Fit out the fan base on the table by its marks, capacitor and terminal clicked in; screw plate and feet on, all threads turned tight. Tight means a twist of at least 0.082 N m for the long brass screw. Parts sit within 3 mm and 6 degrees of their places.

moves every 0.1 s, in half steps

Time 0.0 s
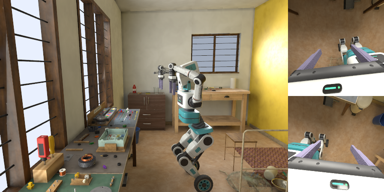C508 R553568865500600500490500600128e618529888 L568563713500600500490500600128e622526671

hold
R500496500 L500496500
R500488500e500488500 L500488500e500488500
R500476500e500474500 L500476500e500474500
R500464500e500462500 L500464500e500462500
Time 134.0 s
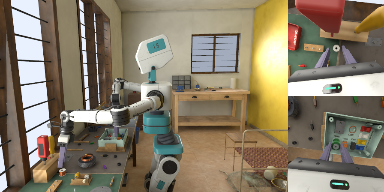C508 R450616575500600500503500600035e447531649 L388624488480598496477499597052e472553467

L500508500
hold
L501502502
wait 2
L500500500
hold
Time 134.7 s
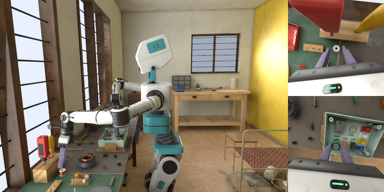C508 R450616575500600500503500600035e447531649 L388625488480598496477500597052e472553467

R502504499 L500504500
R502508499 L500510500
R502518501 L501522502498500501500
R501530502502500499500 L501534502
R500536500 L502542501e495508504
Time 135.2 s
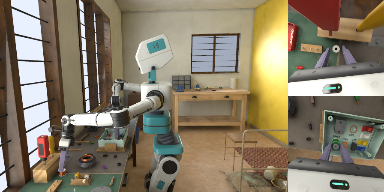C508 R450621576500600501503499600035e447533648 L388631488480598495477500597052e472554467

R499534498 L502546499e497508503
R500526500 L500534500500500500460
R500518500 L500518500500500500460
R500514500 L500506500501500502460
R500512500
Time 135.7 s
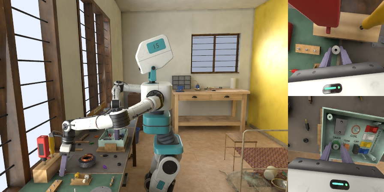C508 R451627576500600501503499600035e446537647 L388637489479598495477500597033e471556467

R500510500 L500500500500500500467
R500508500
hold
hold
R500500500500500500510
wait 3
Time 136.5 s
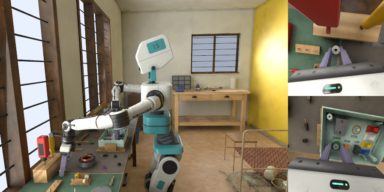C508 R451629576500600500503500600039e446537647 L388637489479598495477500597033e471556467

hold
hold
L500498500
R500490500 L500488500
R500478500 L501476504
R498460501 L507456515
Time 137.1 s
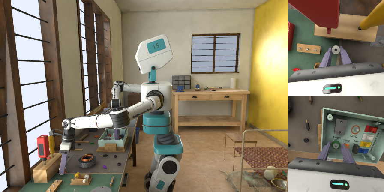C508 R450625576500600500503500600045e446536647 L388634489479598495477500597033e472555467

R495450504500500500460e505466509 L511438530
R481450514501500502460 L519428549
R463460524501500502460 L526428563
R438476538501500502500 L531438574
R420488547501500504500 L534452584
